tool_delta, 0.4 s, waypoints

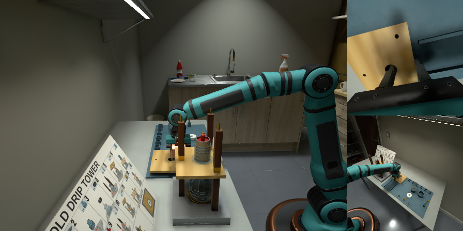R 13 528 872, 0 100 1, 100 0 0, 48. Camera 562, -1 33 94, 100 2 0

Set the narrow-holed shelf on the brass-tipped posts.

R500500473500499500480
